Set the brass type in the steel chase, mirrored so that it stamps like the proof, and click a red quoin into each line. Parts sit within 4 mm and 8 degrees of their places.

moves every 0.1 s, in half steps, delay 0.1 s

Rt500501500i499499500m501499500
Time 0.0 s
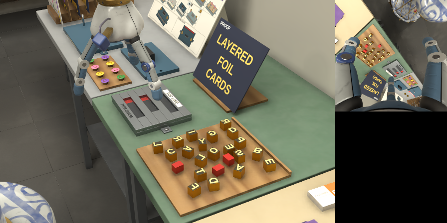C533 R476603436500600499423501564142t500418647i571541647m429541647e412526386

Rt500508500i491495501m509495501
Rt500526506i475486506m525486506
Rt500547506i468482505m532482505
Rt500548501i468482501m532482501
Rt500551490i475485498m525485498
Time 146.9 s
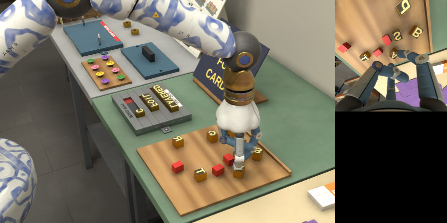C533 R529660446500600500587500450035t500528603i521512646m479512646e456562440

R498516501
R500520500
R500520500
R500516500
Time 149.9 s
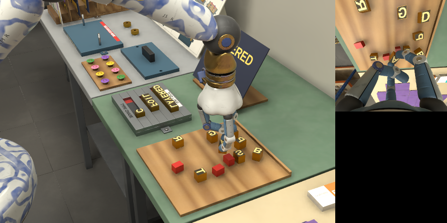C533 R519655457501600500600499492029t500528603i518510647m484509646e449554441

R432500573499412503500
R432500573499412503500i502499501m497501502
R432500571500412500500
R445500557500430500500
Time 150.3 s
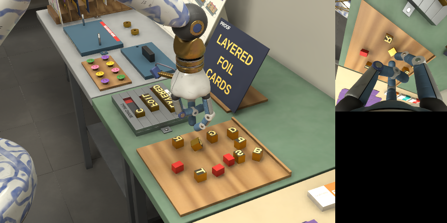C533 R505655473500600500583500555024t500529603i513510646m488509644e442548443

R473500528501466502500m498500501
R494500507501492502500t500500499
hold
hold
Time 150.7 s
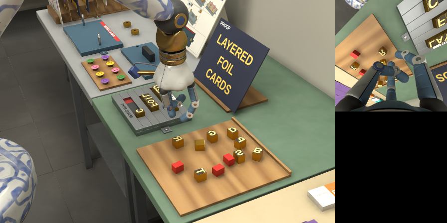C533 R498655481500600500562500579028t500528602i516509647m484510647e440547444

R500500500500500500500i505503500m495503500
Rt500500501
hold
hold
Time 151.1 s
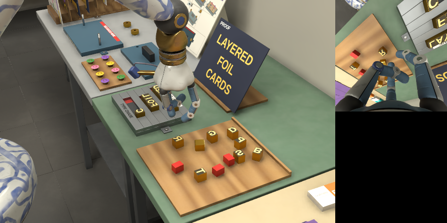C533 R498655481500600500561500579033t500529602i519511647m481511647e440547444

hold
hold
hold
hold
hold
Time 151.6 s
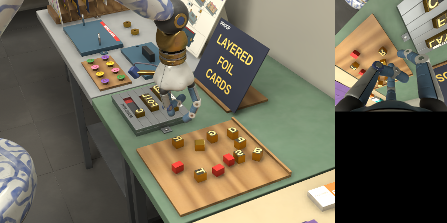C533 R498655481500600500562500579036t500528603i521512647m479512647e440547444

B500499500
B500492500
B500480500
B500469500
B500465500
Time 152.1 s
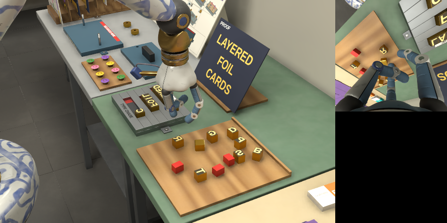C533 R500655478501600500562500579036t500529603i521512647m479512647e443547442

B500470500
B500482500
hold
hold
